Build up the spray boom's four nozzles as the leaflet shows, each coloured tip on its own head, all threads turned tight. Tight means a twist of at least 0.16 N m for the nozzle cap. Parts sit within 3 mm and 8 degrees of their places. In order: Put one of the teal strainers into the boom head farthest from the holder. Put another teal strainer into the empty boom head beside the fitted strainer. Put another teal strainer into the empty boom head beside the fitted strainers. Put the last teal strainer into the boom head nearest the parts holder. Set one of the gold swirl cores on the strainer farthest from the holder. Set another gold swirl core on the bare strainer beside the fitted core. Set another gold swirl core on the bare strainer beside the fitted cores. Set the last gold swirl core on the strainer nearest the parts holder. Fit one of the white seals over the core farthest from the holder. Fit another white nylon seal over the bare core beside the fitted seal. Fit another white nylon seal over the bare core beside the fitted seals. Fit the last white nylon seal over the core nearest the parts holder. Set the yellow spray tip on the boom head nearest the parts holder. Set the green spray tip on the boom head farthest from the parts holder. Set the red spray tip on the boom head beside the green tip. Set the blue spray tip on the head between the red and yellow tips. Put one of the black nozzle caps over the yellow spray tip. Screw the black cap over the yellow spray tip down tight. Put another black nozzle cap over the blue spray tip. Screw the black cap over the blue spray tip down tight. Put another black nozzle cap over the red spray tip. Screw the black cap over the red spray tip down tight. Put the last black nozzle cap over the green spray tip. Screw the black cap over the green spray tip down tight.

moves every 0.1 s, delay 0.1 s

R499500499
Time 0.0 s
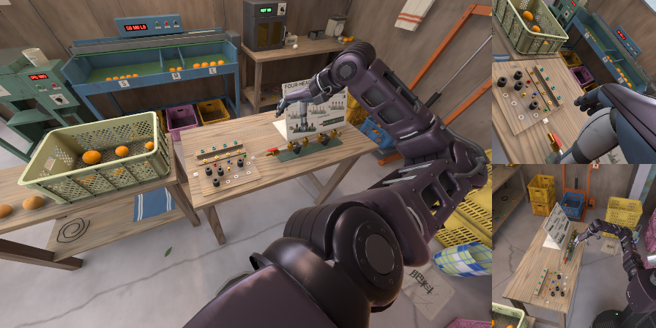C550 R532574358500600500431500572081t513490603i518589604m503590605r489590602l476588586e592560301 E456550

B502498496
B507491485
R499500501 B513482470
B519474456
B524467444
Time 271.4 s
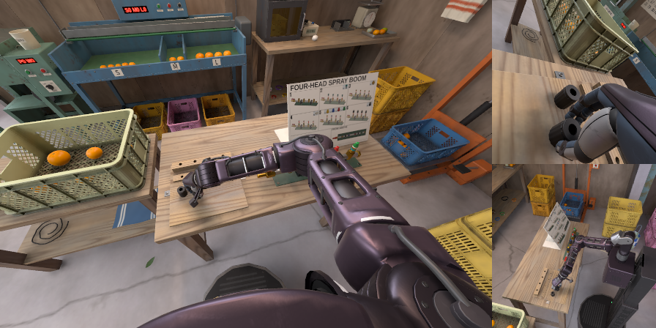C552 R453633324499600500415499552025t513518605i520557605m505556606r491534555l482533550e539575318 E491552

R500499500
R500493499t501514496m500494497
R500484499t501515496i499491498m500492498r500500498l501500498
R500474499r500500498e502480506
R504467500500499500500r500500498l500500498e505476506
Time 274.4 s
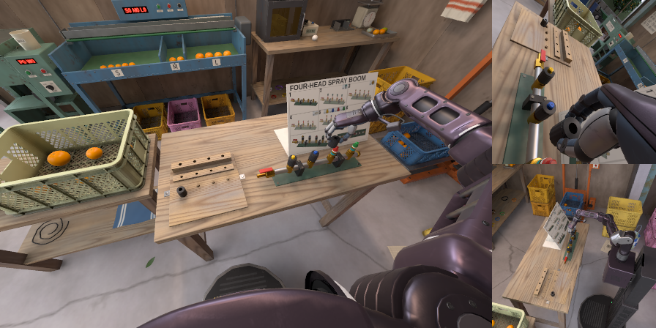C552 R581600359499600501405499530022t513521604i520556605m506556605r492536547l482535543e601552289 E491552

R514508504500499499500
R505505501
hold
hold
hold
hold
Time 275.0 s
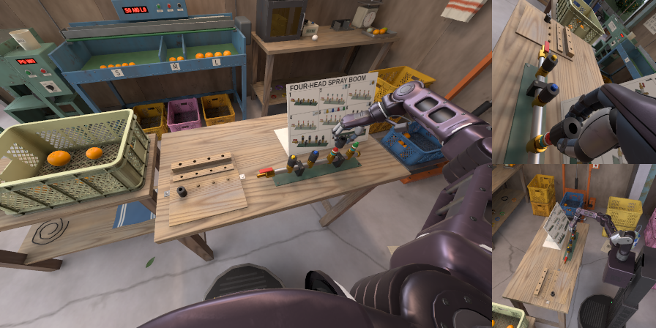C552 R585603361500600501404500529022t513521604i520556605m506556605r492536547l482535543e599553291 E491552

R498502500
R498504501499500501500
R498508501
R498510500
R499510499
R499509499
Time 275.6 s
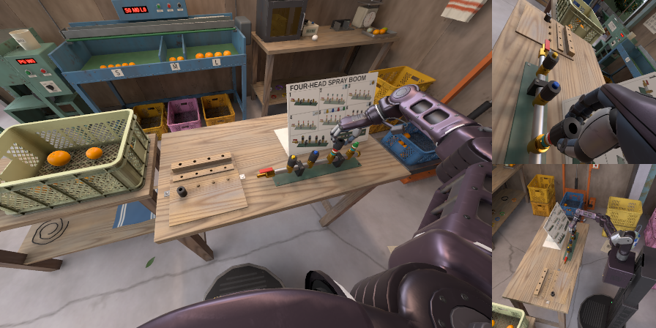C552 R585606361499600499404499529022t513521604i520556605m506556605r492536547l482535543e598554293 E491552

R499510499
R499511499
R499510499
R499510499
R499508499
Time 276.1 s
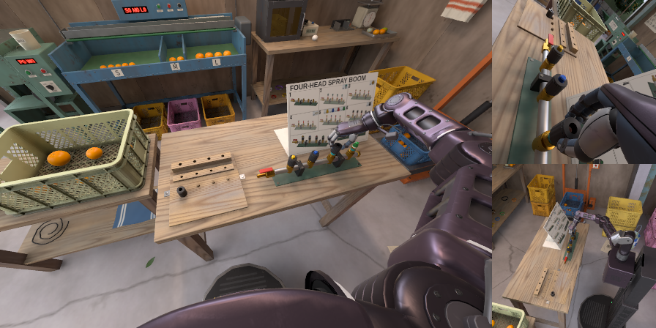C552 R585612361499600500404499529022t513521604i520556605m506556605r492536547l482535543e597557293 E491552

R499506499
hold
hold
R499500500500504499500e503497497
R500500499501511499500e510494488
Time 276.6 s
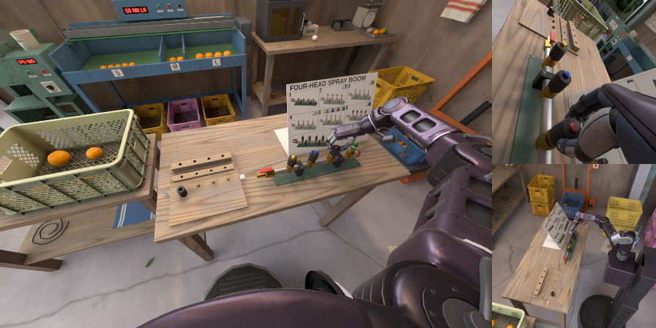C552 R585614361499600500404499529022t513521604i520556605m506555605r492536547l482535543e597558294 E491552

R500501499501527499500
R500501499500543500500
R501501499500547500500
R500501499500544500500
R500501499500542500500
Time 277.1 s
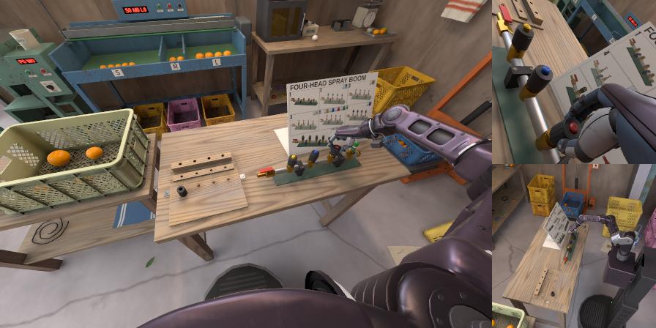C552 R585614361500600500438500579022t512521604i520556605m506556605r492536547l482535543e607553280 E491552

R500501499500540500500
R499501499500539500500
R499501499500541500500t504521494i499489497
R500501499500544500500e497497509
R500501499500547500500
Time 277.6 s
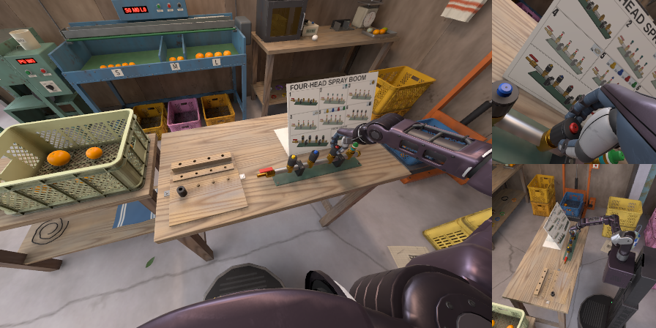C552 R585614361500600500499500600022t511521604i520556605m506556605r492536547l482535543e608553277 E491552

R499500500500551500500
R499500500500547499500t502513497i499493498m499493498
R499499500500532499500t500502500i500499500m500499500
R499499500500507499500t500499500i500502500m500502500
R499499499500476499500t501497500i500504500m501504500
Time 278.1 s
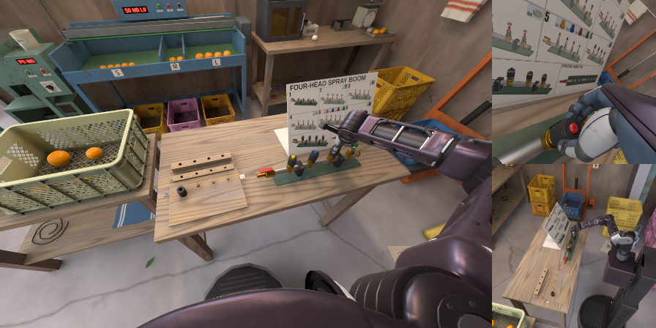C552 R585614361499600501570500572024t511519605i521556606m506557605r492536547l482535543e603553286 E491552

R499499499500455500500t501495500i500507500m500506500r500499501l500500501
R500499498500449500500t501496500i499506500m500506500l501498502
R500499499500450500500t501498500i499503500m499503500r500498505l500499504
R500499500500454499500r500499504l500499503
R500499501501458500500
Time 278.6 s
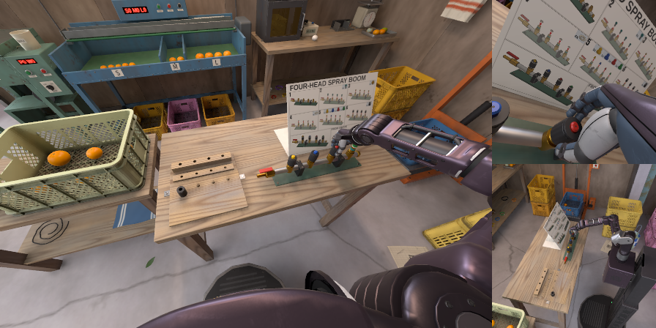C552 R585614361499600499508501600036t512515605i520563606m506564605r492535549l482533545e608553277 E491552

R500499500501461500500r500500502l500500503
R500499500501461500500t500501500
R499499500500459499500r500500502
R498499500500457500500t500506500i500494500m500495500r500500503l501500502
R498500499500451500500
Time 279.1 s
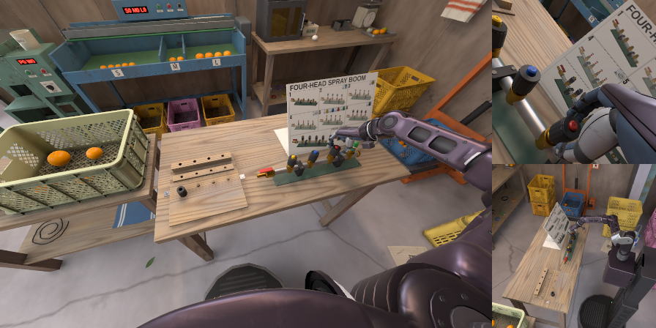C552 R586614361501600500434501575035t513516605i520563606m505563605r492534553l482533549e605555283 E491552

R498499499501451500500t500505500i500494500m500495500
R497499500501472501500t500505500i500499500m500495500
R498499499500499500500t499500500m500495500
R500499499500527499500m500494500
R500500498500544499500t500508498i499495499m500498499e523489467
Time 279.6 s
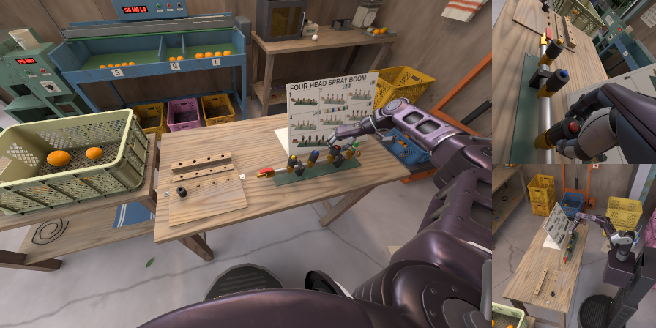C552 R585614361499600500407499536026t513519605i520558606m505557606r492534555l482533550e599557291 E491552

R500500498500547500500t502517496i499491498m500494497r500500498l500500498
R500499498500544500500t503523493i498488497m500491495
R499499499500542500500t504522493m499489495r500500497
R498499499501541500500i498488496l501500498
R498499499501540501500r500500498
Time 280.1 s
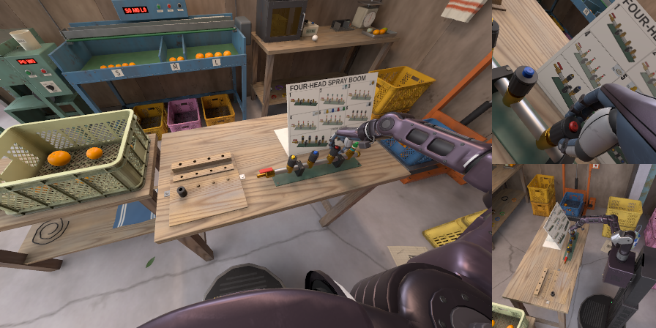C552 R585615361501600499466501594022t512522604i520557606m505556605r492534553l482533548e608553277 E491552

R498499499501543501500t504521493m500490496r500500498l500500498
R499499500500547500500t505521493r500500498l500500498
R499499500500550500500
R498499500501553500500t504520494r500500498e487499526
R498498501501543499500t502510498i499495499m500496499r500500499
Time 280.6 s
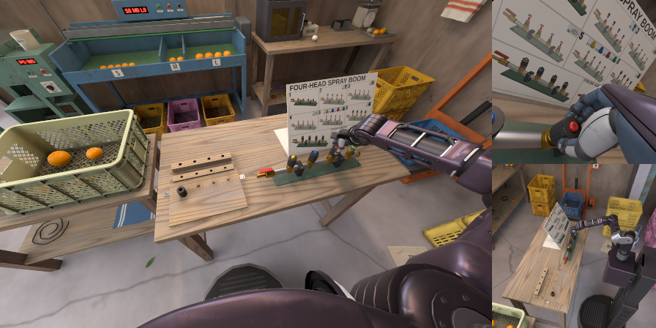C552 R585615361499600500536501593022t512522604i520557605m505556605r492534550l482533546e606554280 E491552

R499498501500526499500t499500500i500501500m500501500r500500501l500500501
R499499500500498500500t500498500i500503500m500503500
R499499500499468500500t501497500i500505500m500504500
R500499499499451500500t502495500i500505500m500506500r500500502l500500501
R500500498500449500500t502496500i500503500r500500503l500500501
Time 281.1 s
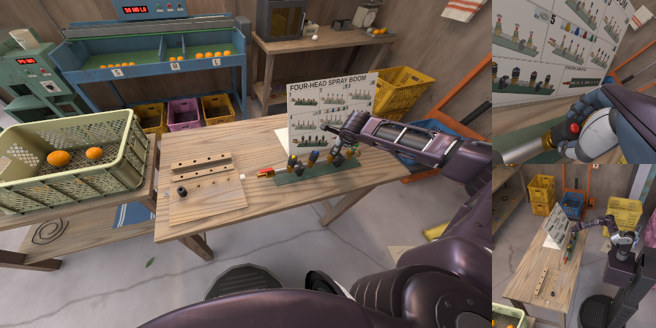C552 R585614361500600500554500584028t511518605i520560605m504559605r492534551l482533546e605553283 E491552

R499500499500451500500m501503500l500499502
R499499500501455500500t501500500
R500499500501459500500t500501500r499500502
R501499499500461500500l500500501
R500499500500460500500
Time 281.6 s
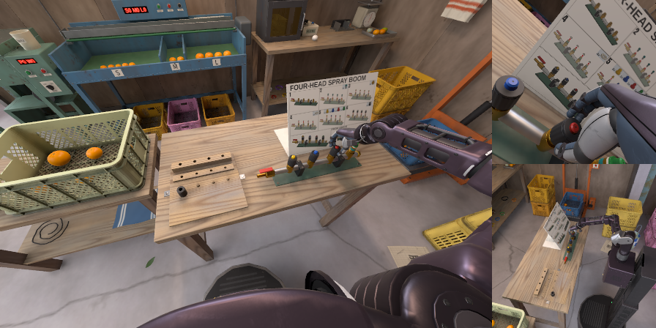C552 R585614361500600500467500594035t513515605i520563605m505563605r492534554l482532549e608553277 E491552

R498499500501458500500r500500501l500500501
R497499500501454500500t500506500i500495500m500495500e485505527
R498499500501448500500
R498498500501458500500t500506500i500495500m500495500
R497500499500483500500t500505500i499500500m500495500
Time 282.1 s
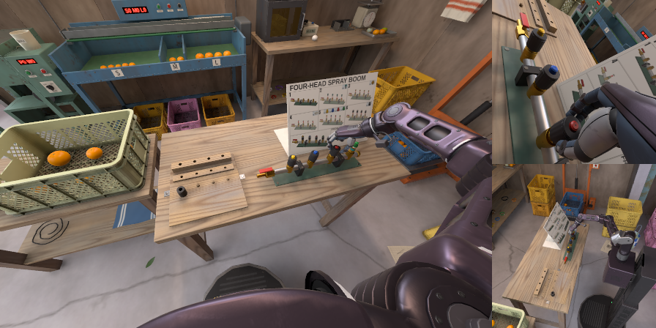C552 R585614361500600500412500548027t513520605i520560605m505560605r492534556l482532550e601556288 E491552

R499499499500511500500t500501500i500501500m500495500
R500499499500535499500m500494500
R500500498500547499500t501510497i500495499m500497498r500500499
R499500498500547500500t502518495i499491498m499493496r500500498l501501498
R499499498501543501500t503524492i499489497m499490495r500500497
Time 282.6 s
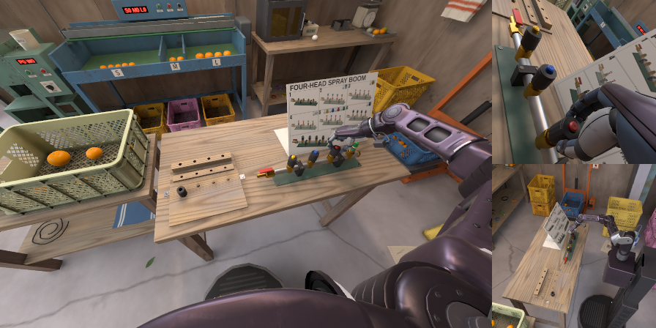C552 R585614361501600500426501568025t512520605i520559605m506556606r492534555l482532550e605555283 E491552

R499499499501541500500t504522493m499489495
R498499499501539500500m500489496r500500498l501500498
R498499500500539501500r500500498e502495500
R498499500500542501500r500500498l500500498
R498498500501546500500
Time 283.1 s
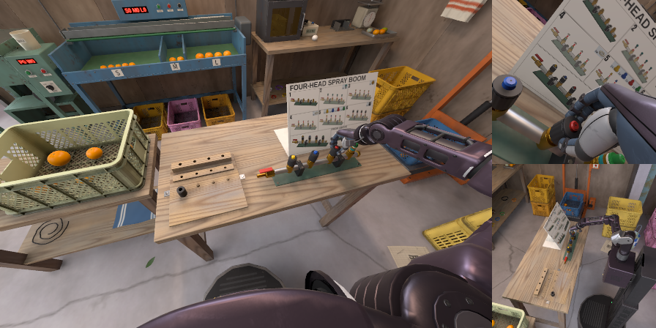C552 R585615361500600500491500600022t512522604i521558605m505556605r492534552l483533547e608552277 E491552

R498499500501550500500r500500498l500500498
R498499501500552500500t504518495i498491498m499491497
R499498501500539500500t502508498i499496499m500496498r500500499l501500500
R499498501500521499500t500499500i500501500m500501500r500500501l500500501
R499499500500491499500t501498500i501503500m501503500
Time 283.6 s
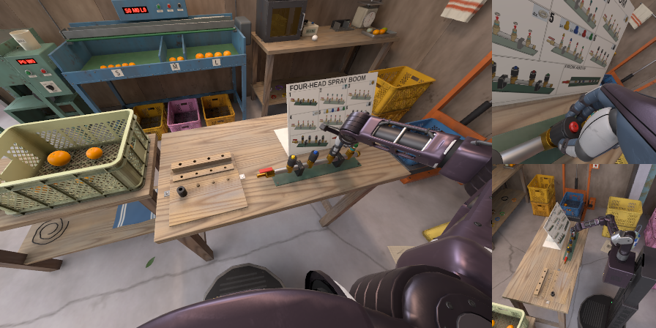C552 R585615361499600501566500575023t511521605i520557605m505556605r492533550l482533544e603553286 E491552

R499499500499463500500t501497500i501505500m500505500
R500499499499450500500t502496500i500504500m500506500r500500502l500500501
R500500498500450500500t501496500m500504500r500501503l500500503
R499500499500453500500t501498500i499501500
R500499500501457500500r500500503l500500503
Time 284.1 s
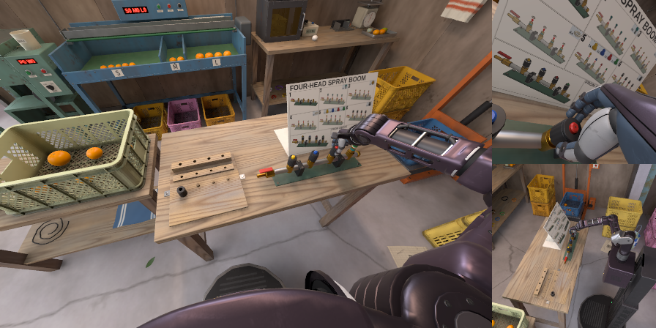C552 R585615361500600499516501599034t512516605i521562605m505563605r492534552l482533547e607553278 E491552

R500499500501461500500r500500502e500498501
R500499500500462500500
R500499500500460500500
R499500500501459500500t500502500m500499500
R498499500501454500500t500506500i500496500m500495500
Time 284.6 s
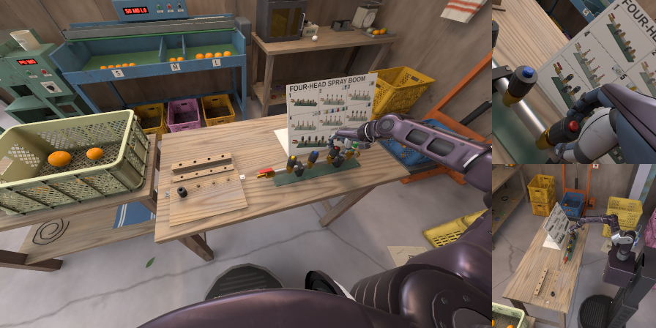C552 R586615361500600500440500580035t513515605i520562605m505563605r492534555l482533550e606554281 E491552

R497499499500448500500
R497499499501458500500t500505500i500496500m500495500
R497499499501479500500t500505500i500501500m500495500
R499499499500494500500t500500499m500495500
Rt500500499
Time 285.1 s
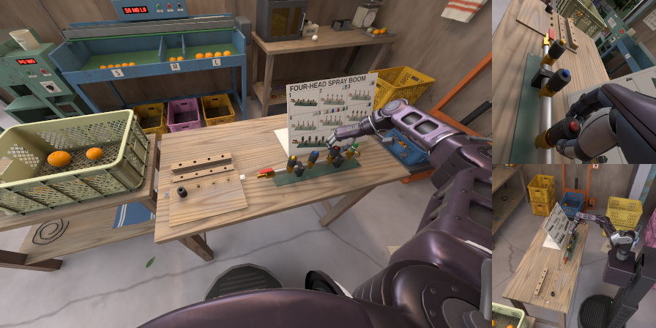C552 R585615361499600501405499530026t513520605i520559605m505557605r492534555l482533550e598558292 E491552

Rt500510498i499495500m500496498
Rt501518496i499491499m500493497r500500497l501500498
R500499499500514499500t501512498i500495499m500496498
R499499499500536499500t501511497m499495498
R499499498500548500500t501513497i499496499m499494498r500500498l500500498
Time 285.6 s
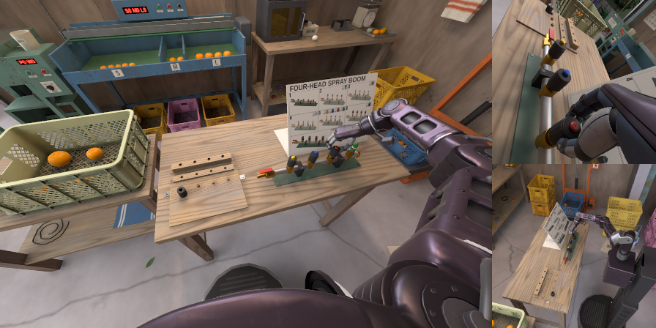C552 R585615361500600500409500542024t513521604i520558605m506556605r492534553l482533548e602557287 E491552

R499499498500547500500t501515496i499494499m499492497r500500498
R499499499500544500500t502518495i499492498m500490496r500500498l500500498
R499499500500542501500t503519494i499491498m500489496r500500498l501501498
R498499500501541501500t503520494r500500498
R498499499500541500500r500500498l500501498
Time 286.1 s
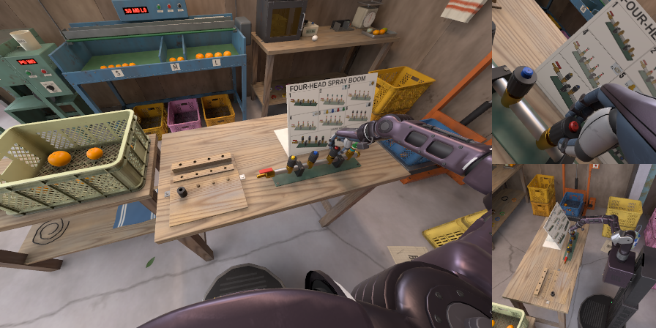C552 R585615361500600500469500595023t512522604i520558605m505556605r492534550l482534545e608554277 E491552

R498499500500543500500r500501498
R498499500500546500500e495499512
R499499500501550500500
R499499501500553500500t504517495i499492498m500490496
R499499501500541500500t502508498i500497499m500496498e486499526
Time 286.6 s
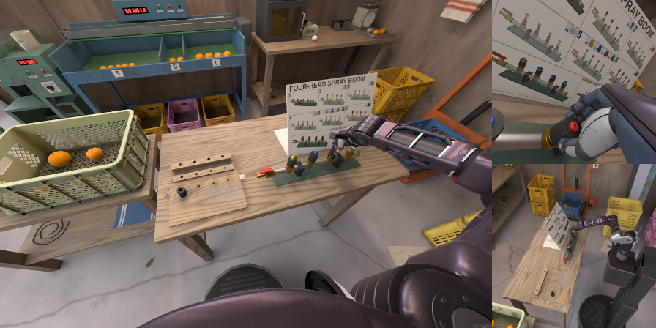C552 R585615361499600500539500592022t511522604i520558605m505556605r492535548l482534543e606554280 E491552

R499499501500522499500t500499500i500501500m500501500
R499499500500492499500t500498500i500503500m500503500
R499499500499463499500t501496500i500505500m500505500
R500499499499450500500t502495500i500505500m500506500r500499503l500499503
R501500498499450500500t502496500i500503500m500504500
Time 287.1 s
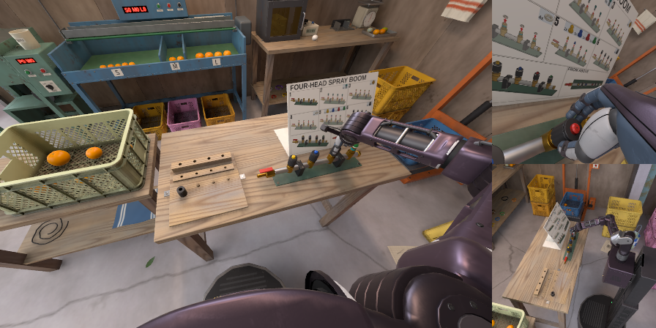C552 R585614361500600500551500586029t511518604i520560605m505560605r492535548l482534543e605552283 E491552

R500500499500453500500t501499500i500501500m500501500
R500499500501457500500r500500504l501499502
R500499500501461500500l501499502
R501499500500461500500r499500503l500499502
R500499500500460500500
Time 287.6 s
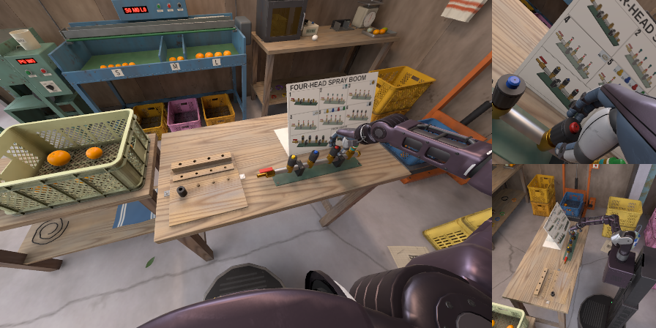C552 R585614361500600500472500596035t512516604i520563605m505563605r492534553l483533547e608553277 E491552

R498499500501459500500t500501500i500499500m500498500r500500502l500500502
R498500500501454500500t500505500i500496500m500495500
R498500500500448500500i500496500m500495500r500500501e474507540
R497499500501459500500t500505500i500496500m500495500
R497497500501484500500t500504500i500501500m500499500
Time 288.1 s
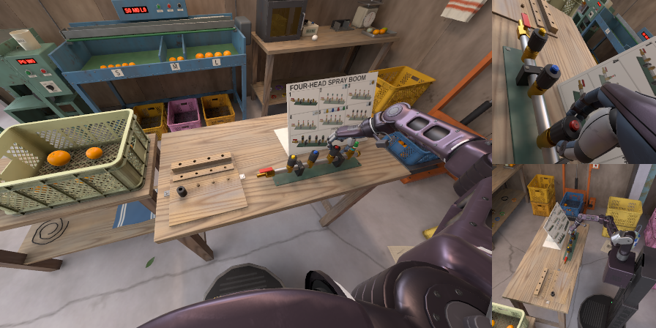C552 R585615361500600500412500547028t513519604i520560605m505559605r492534556l482532550e601556289 E491552

R499499498500514500500t500505499i500499500m500498499
R500499498500538499500t501513497i499495499m500495498r500500498l500501499
R500499498500547499500t502519494i499491498m499492497l501500498
R499499498500545500500t503519494i499491498m499491497r500500497l501500498
R498499499500543500500l501500498
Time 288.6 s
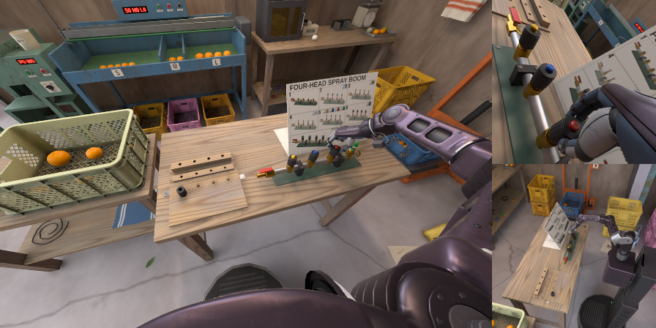C552 R585615361501600500434501575023t512522604i520558605m505557605r492534554l483533549e606554280 E491552

R498499500501541500500t503519494i498489497m500489496r500500498l500500498
R498499500501539500500r500500498l500500498
R498499500501539501500r500500498l500500498
R498499500501543500500
R498498500501546500500t504520494r500500498l500501498e494499514
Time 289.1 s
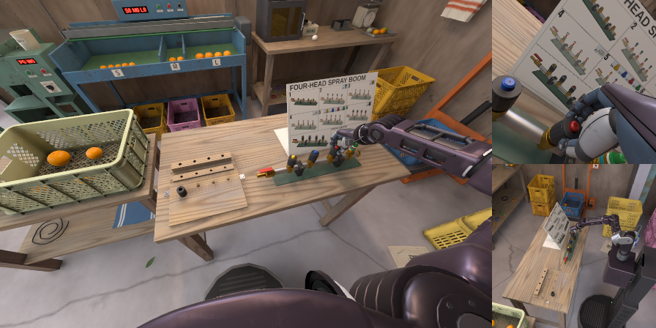C552 R585615361500600499493501600022t511522604i520557605m505556605r492533551l482533546e608553277 E491552

R498498500500550500500
R499498501500550499500t504516495i499492498m500492497
R499498501500537499500t501506498i500497499m500497499l500500501
R499498500501519499500t500499500i500501500m500501500r500500501
R499499500500488500500t500498500i500504500m500503500
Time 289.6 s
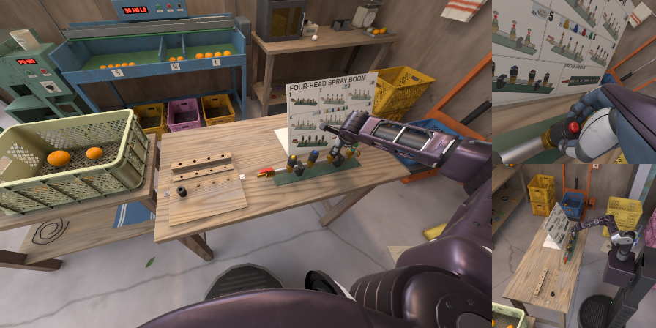C552 R585615361499600500569500572024t510520604i520557605m505556605r492533549l482534545e603553286 E491552

R499499500500461499500t501496500i500506500m500505500l500499500
R499499499500449499500i500503500
R500499498500450500500
R500499499500453500500t501499500m500502500r500500502l501500501e507496488
R500499500501457500500r500500503l501499502
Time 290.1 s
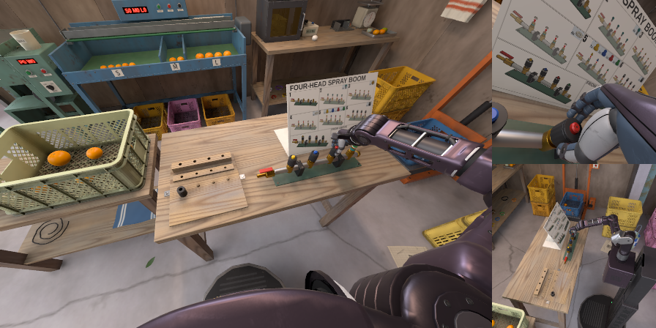C552 R585615361500600499507501600033t511516604i520562605m505561605r492533550l482533545e608552277 E491552

R500499500501461500500t501500500i500501500l500501503
R500500500500461500500t501500500r500501503l500500503
R499500500500460499500
R498499500501458500500t501502500i500499500m500498500r500500502l500500502
R498499499501453500500t501504500i500496500m500496500
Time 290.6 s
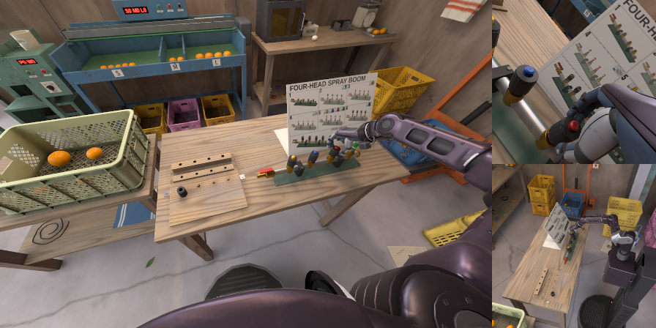C552 R585615361501600500439501579034t512516604i520563605m505562605r492534554l482532549e605554282 E491552

R498499499500448500500t500504500m500496500
R497498500501462501500t500504500i500496500m500496500
R498499500501487501500t500503500i500496500m500495500
R500499499500517499500t500499500i500496500m500496500
R500499498499539499500i500501500m500495500
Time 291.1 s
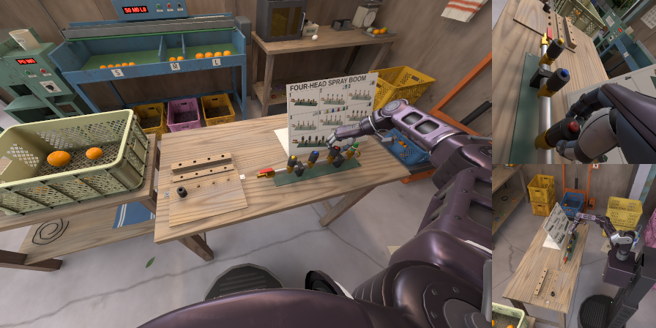C552 R585615361499600501406499534026t513519604i520558605m505557605r492534555l482533550e599558291 E491552

R500499498500547500500t501506499i500499500m500498499
R500500498500546500500t501515497i499495499m500494498r500500498l500500498
R500500499500543500500t502521494i499490497m500491495l501500498
R499499499501541500500m500490495r500500497
R498499499501539500500t503520494i498489497m500489495l501501498
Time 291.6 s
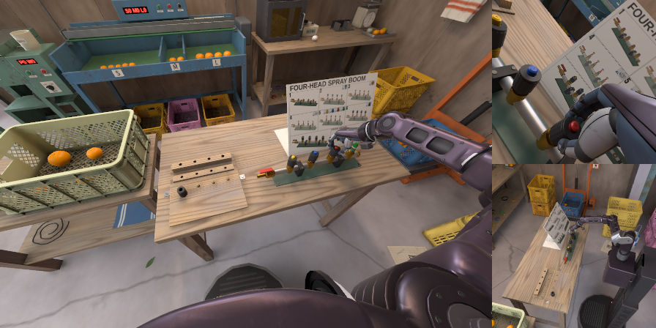C552 R585615361500600499453501588023t512521604i520557605m505556605r492534554l482533548e607554279 E491552

R498499499500540501500m499489496r500500498
R498499500500543500500r500500498l500500498
R498499500501547500500r500500498l500500498e494499514
R499499500501550500500
R499499500500550500500t503515496i499492498m500492497r500500499
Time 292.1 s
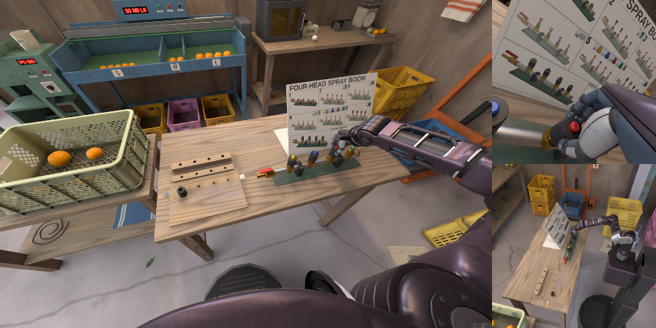C552 R585615361500600500526500596022t511521604i520557605m504556605r492533551l482533546e607553279 E491552

R499499500500537500500t501505499i500497499m500497499
Rt500499500i500501500m500501500r500500501l500500501
R499499500500485499500t500497500i500504500m500503500
R499499499499459499500t501496500i500506500m500505500
R500499498500449500500i500503500
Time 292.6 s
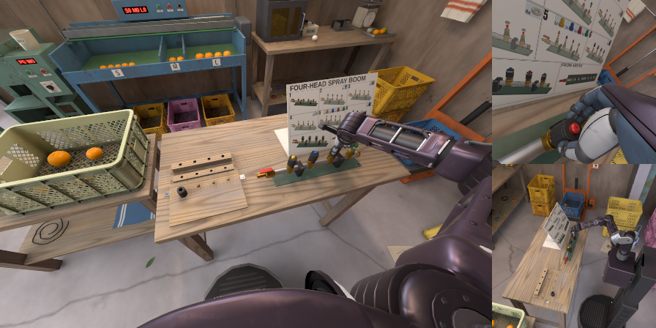C552 R585615361500600501563500578027t511518604i520558605m504557605r492533551l482534546e604554285 E491552

R500500498500450500500i500501500m500503500
R499500499500454500500i500501500m501502500r500500502l500500501
R499499500500458500500t501500500m501502500
R500499500501461500500l500500501
R500499500501461500500r500500502l500500501
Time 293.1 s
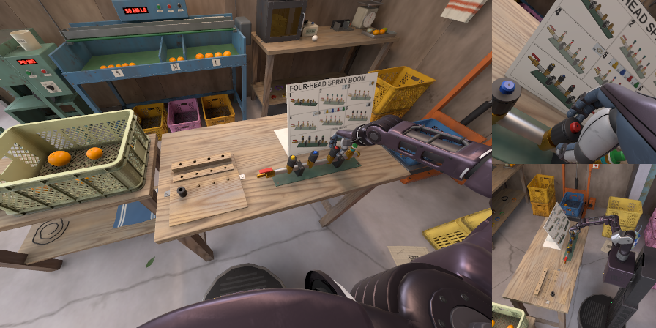C552 R585615361500600499482501598034t512516604i520562605m505562605r492533552l482533547e608553277 E491552

R500499500500459500500l500500501
R498499500500458500500t500503500i500497500m500496500r499500502l500499503
R498499500501453500500t500505500i500496500m500495500
R498499500501448500500m500495500
R497499499501461500500t500504500i500496500m500495500
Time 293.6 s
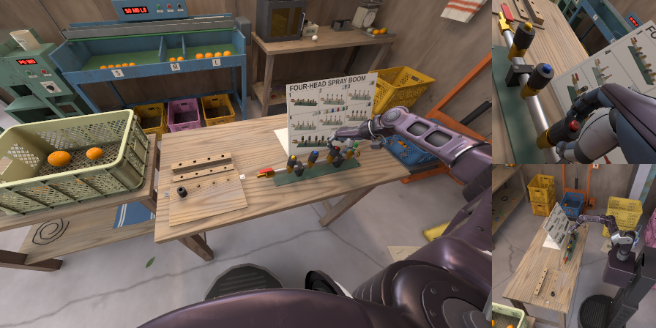C552 R586615361500600500420500560029t512518604i520561605m505560605r491533555l482533549e603557285 E491552

R497499499500482500500t500501500i500501500m501500500
Rt501506499i500499500m500498499
Rt501515497i499495499m500495498r500501498l501501498
R499500499500502500500t502521494i499491498m499491497r500500497
R500500499500518499500m500491497e513493484
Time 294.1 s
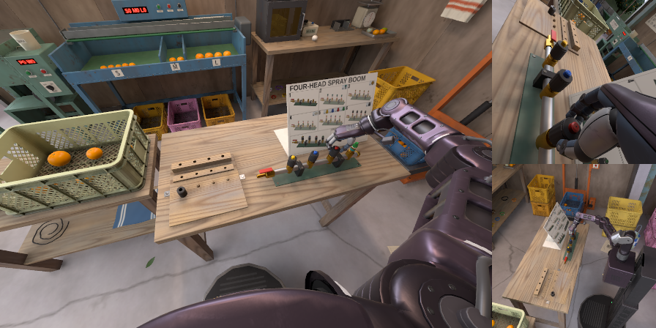C552 R585615361499600500404499529025t513520604i520558605m505557605r491534555l482533549e597559293 E491552

R500500499500539499500t502521493i499491497m500490496r500500498l500500498
R500499499500548500500i499491498r500500498
R499499499500547500500r500500498l500500498
R499500499500544500500m499489496r500500498
R499500499501542501500
